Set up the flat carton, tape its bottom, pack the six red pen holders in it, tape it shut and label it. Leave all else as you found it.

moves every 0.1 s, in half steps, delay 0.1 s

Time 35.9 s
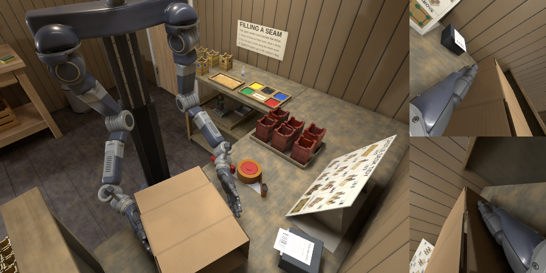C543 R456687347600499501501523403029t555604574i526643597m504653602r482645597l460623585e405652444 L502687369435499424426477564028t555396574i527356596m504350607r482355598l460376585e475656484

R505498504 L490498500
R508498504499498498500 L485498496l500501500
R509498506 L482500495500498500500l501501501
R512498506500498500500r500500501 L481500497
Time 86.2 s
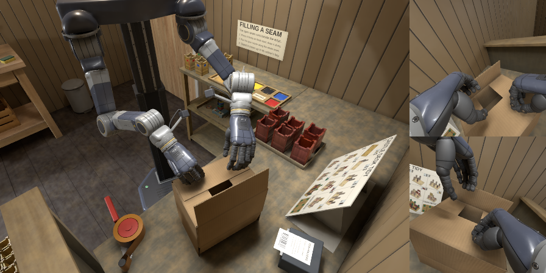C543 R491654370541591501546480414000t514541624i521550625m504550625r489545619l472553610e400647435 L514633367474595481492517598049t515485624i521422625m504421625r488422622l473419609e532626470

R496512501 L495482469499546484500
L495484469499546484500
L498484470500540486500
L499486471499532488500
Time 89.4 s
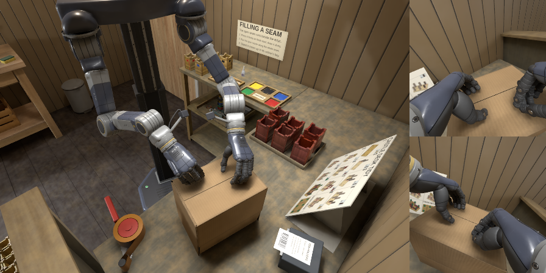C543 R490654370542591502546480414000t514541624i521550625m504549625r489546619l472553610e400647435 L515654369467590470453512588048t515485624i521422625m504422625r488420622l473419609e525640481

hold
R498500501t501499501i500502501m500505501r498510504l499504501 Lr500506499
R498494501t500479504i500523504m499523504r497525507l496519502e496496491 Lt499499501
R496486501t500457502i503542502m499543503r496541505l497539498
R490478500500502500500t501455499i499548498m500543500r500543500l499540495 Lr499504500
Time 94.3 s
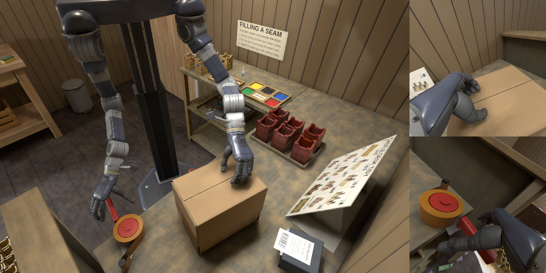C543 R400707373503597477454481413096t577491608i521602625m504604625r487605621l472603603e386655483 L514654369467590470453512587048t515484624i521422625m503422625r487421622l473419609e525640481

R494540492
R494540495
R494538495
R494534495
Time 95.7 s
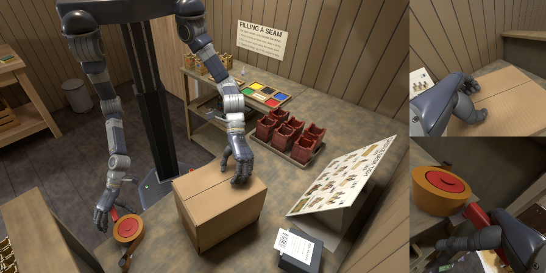C543 R398723370503597477454481414095t580492605i521603625m504602625r487603622l472602604e386656478 L514654369468590470453512587048t515485624i521422625m503422625r487421622l473419609e525640481

Ri502487503m499490501r497486502l497488505 Lt498502501
Rm499487499r496486501l497488504
Ri500488502m500487499r498487500l498488504
Ri500495500m501487498r500487499l499488503 Lr500498500
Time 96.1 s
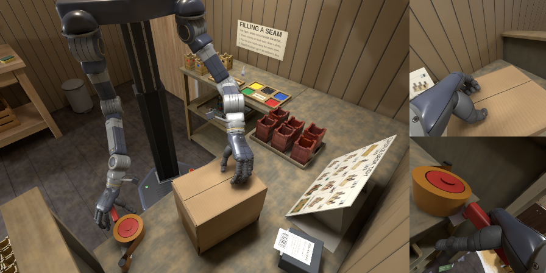C543 R398723370503597477454481414077t580492605i522586629m503584625r484585623l469583611e386656478 L514654369468590470453512587048t515484624i521422625m503422625r487421622l473419609e525640481

Rt500499500m501487497r501487499l499488502
Rm501488497r502487498l501488501
Rm501488497r502488497l502488500
R500500500m501488496r502488497l504489500
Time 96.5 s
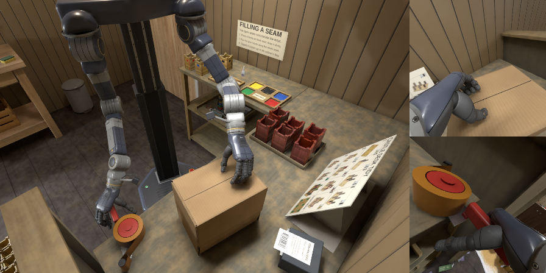C543 R398723370503597477454481414068t580491605i522579629m504569622r486568621l469568613e386656478 L514654369467590471453511587048t515484624i521422625m503422625r488421621l473419609e525640481

Ri500505500m500489495r501488496l504489499 Lr499498501
Rm500489495r501489495l504489498 Lt499503500
Rm500490494r501489495l504489498
Ri500501500m500490494r502489494l504490497
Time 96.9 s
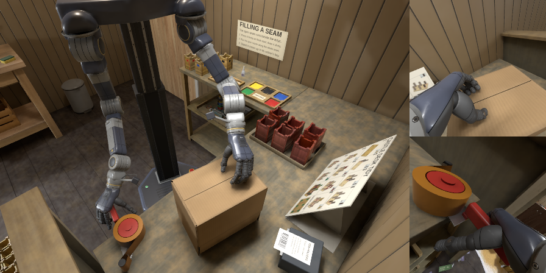C543 R398723370503597477454481414062t580491605i522583629m505555616r487554616l474555611e386656478 L514654369467590470453512587048t515484624i521422625m503422625r487421621l473419609e525640481

Rm500490493r502490494l504490496
Rm500491493r502490493l504490496
Rm501491492r501491493l504491496
Rm501492492r501491492l503493496 Lt499503500
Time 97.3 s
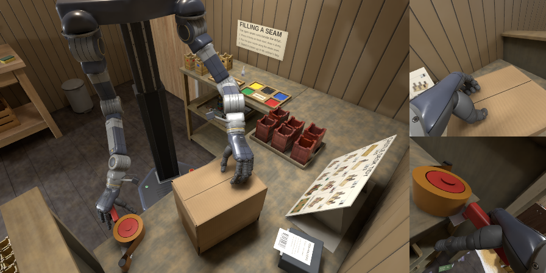C543 R398723370503597477454481414056t580491605i522583629m505543607r490542608l479543607e386656478 L514654369467590470453512587048t515484624i521422625m503422625r487421621l473419609e525640481

Rm500493492r500492492
Rm500493491r501492492l502498498 Lr500497501
Rm500494491r501493491l502498498
Rm500494491r501493491l503498497
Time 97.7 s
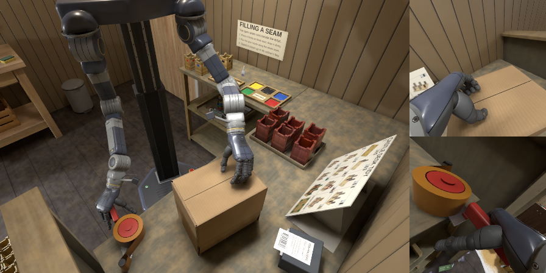C543 R398723370503597477454481414052t580491605i522583629m505534596r490532598l480538604e386656478 L515654369467590470453512587048t515485624i521422625m503422625r488421621l473419609e525640481

Rm500495491r501494491 Lr499497501
Rm500495491r501494491l502499498
Rm500497492r501495491l503498497
Rm500499494r501497492l503498497
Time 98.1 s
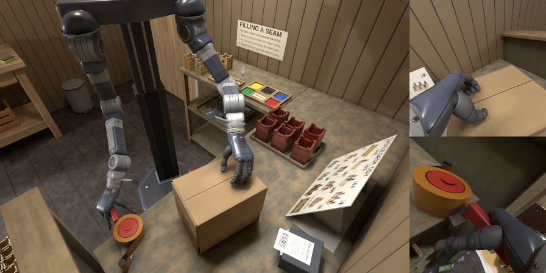C543 R398723370503597477454481414049t580491605i522583629m505528585r492525587l481535600e386656478 L514654369468590470453512587048t515485624i521422625m503422625r488421622l473419609e525640481

Rm500500495r500498494l502498497
Rm500500494r500500495l502498497 Lt498504500
Rm500499494r500501496l502498497
Rm501500494r500501496l502498497
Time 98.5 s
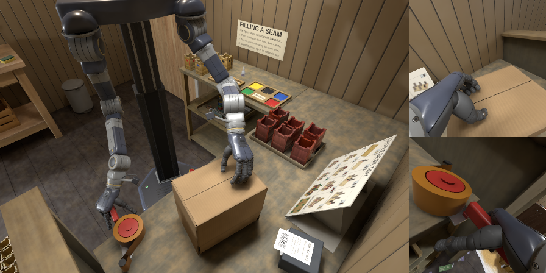C543 R398723370503597477454481414049t580491605i522583629m505528580r492524579l482532597e386656478 L514654369468590470453512587048t515485624i521422625m503422625r488421622l473419609e525640481

Rt486507509i500506499m500501495r500501496l502499497 Lr499496501
Rt485518511i500489500r500501496l502499497
Rt483527513i500486500l502499497
Rt479529509i500486500r499501497l503498496
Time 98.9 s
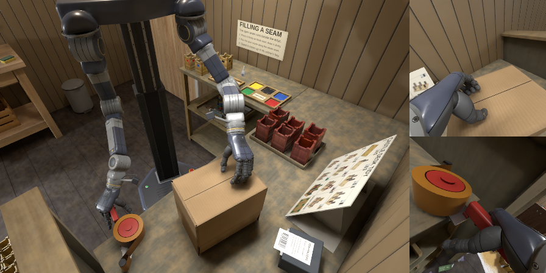C543 R398723370502597477454481414029t566507616i522573629m505529579r492525576l482531594e386656478 L514654369468590470453512587048t515485624i521422625m503422625r487422622l473419609e525640481

Rt478531504i500492499r499501497 Lt499503501
Rt480531499l503498496
Rt487531492i500495499l502499496
Rt492529487i500493498
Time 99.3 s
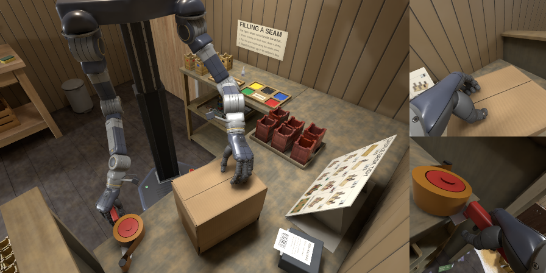C543 R398723370502597477454481414000t541544619i522564628m505529579r491525576l482529590e386656477 L514654370467590470453512587048t515484625i521422625m503422625r487421622l473419609e525640481

Rt495527483l502499496 Lt499504500
Rt496524480i499494498l503499496
Rt496521478i499495498l503499496
hold
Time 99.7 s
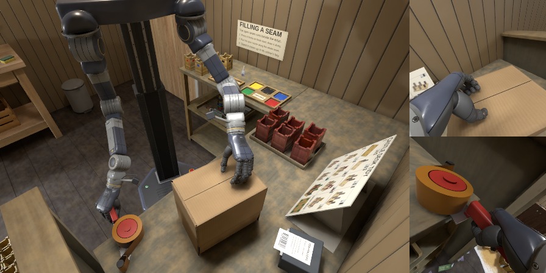C543 R398723370502597477454481413000t537567605i521557626m505530578r491526575l482528587e386656477 L514654369467590470453512587048t515484625i521422625m503422625r487421622l473419609e525640481

Rt497516485l503500496 Lt499504500
Rt497515486l503500496
Rt497516481l503500496
R500496500t496517479i501498500l503499496
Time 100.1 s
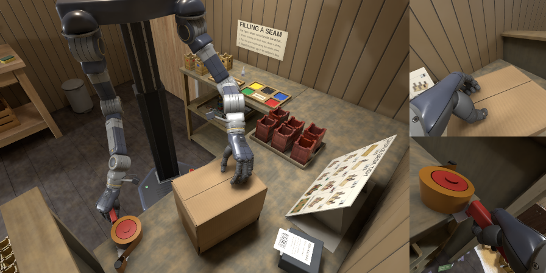C543 R398723370502597477454481413000t536570601i521555625m505530579r491527576l482528584e386656477 L514654369467590470453512587048t515484625i521422625m503422625r487421622l473419609e525640481

Rt496517482i501497500l503499496
Ri501495499
Lt499505499r499496500
Rt501517482i499495498l501500496
R501496502i499494497
R501492502i499493497 Lt499504500
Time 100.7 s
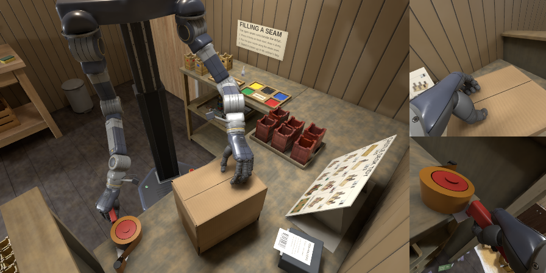C543 R398723370502597478454481413000t536570600i521556626m505530579r491527576l481527580e386656477 L514654369467590470453512587049t515485624i521422625m503422625r487421621l473419609e525640481

R500486500t499516483i499493497l501500496 Lt499504501r499496501
R500478500i500494499
R500472500l501500496
R501460504
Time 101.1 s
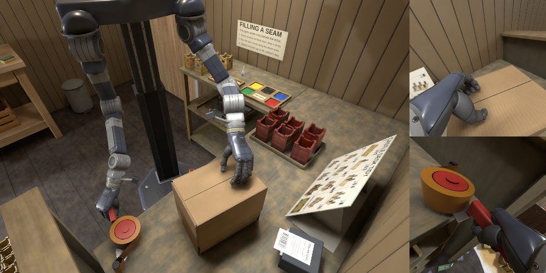C543 R398720370502597478454481413000t537570599i520553625m505530579r491527576l481527576e386656478 L514654369467590471453512587048t515485624i521422625m503422625r487421621l473419609e525640481

R502450506496502498500t502516482i501501500l502501496 Lr500496501
R504436509i501500500
R508420511i501499500l502501496 Lr500496502
R511412516i500497499l501500496
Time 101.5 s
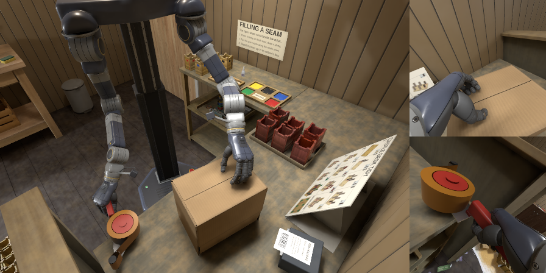C543 R399708372502597477453480414000t539570598i521556626m505530579r491527576l481527574e386655482 L514654369467590471453511587048t515485624i521422625m503422625r488420621l473419609e525640481

R511412516t500516484i500494499l502500495 Lt499504501r499497501
R508428514i499492498 Lr499497501
R504450509
R503476505t503517482i499497499
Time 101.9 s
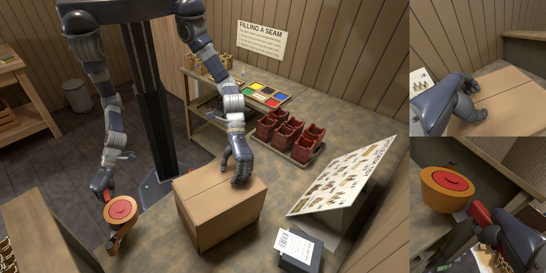C543 R401691375502597477453480414000t539570599i521556626m505530579r491527576l481528573e385655484 L515654369467590470453512587048t515485625i521422625m503422625r488420622l473419609e525640481

Ri499496498
R500496500 Lr499498500
Ri500493497
Ri501493498 Lt499503499
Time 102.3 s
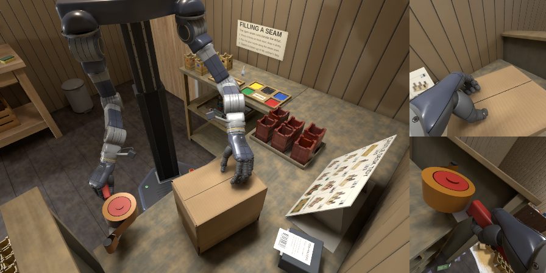C543 R401690375502597477453481414000t542570599i520555625m505530579r491527576l481528573e385655484 L515654369467590471453511587049t515485625i521422625m503422625r488420622l473419609e525639481

Ri501493498 Lr499498500
R500498500
hold
R500498500t502518480i499500501 Lr499499501
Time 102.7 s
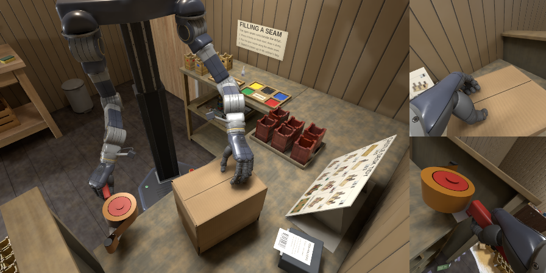C543 R401690375502597477453481414000t542570599i522554625m505530579r491527576l481528573e385655484 L514654369467590471453512587049t515485624i521422625m503422625r488420621l473419609e525640481

Ri498499500
Ri498497499
Rt501517482i498493498
R500490497494496499500i500493498 Lt499502501
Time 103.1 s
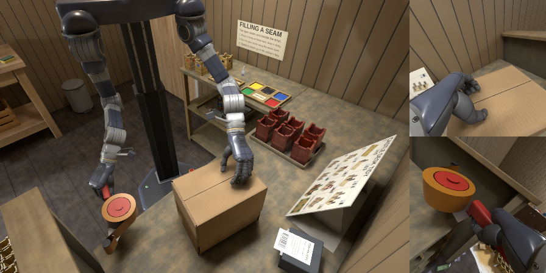C543 R401690375502597477453481414000t545571597i519556626m505530579r491527576l481528573e385655483 L514654369468590470453512587049t515486624i521422625m503422625r488420622l473419609e525640481

R504476492493490505500i501494499
R511458485491484511500 Lt499501501r499499501
R517442476485478518500
R521430471483472521500t501517480i501495498 Lr499500500
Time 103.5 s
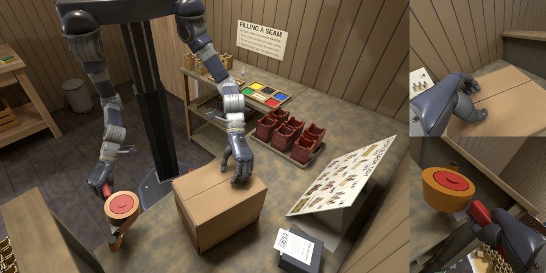C543 R403682371496596471466472411000t546571598i520557627m505530579r491527576l481528573e385655482 L514654369467590470453512587048t515485625i521422625m503422625r487420622l473419609e525640481

R523420467484468526500i502494498
R524416464482468527500i502495498
R524416464481468528500t500518480
R522418465481466525500
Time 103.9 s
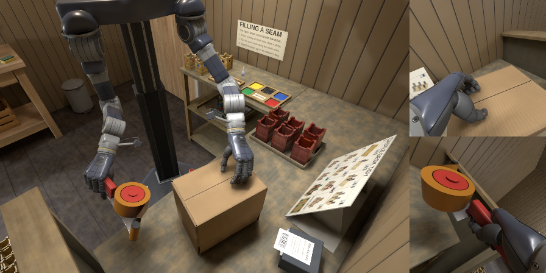C543 R408664363483589458496456410000t548571597i523555625m505530579r492527576l481528573e386656476 L514654369467590471453511588048t515485625i521422625m503422625r487420622l473419609e525639481

R520418466481466525500 Lr499501500
R519420467482466527500
R518426470482466527500
R516432474481466525500 Lt499501499
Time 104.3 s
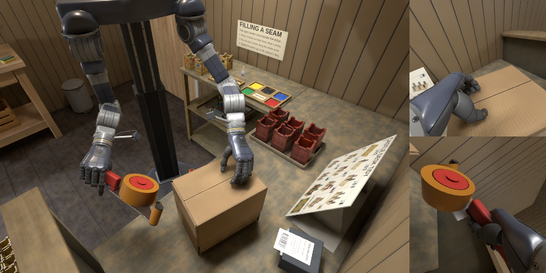C543 R412647355478578442530448420000t549571597i523556625m505530579r492527576l482528574e387656469 L514654369467590471453511588049t515485625i521422625m503422625r487420621l473419609e525639481

R514438478483468524500
R513442481484468526500
R512448482482466527500 Lr500501501
R511450485482466527500
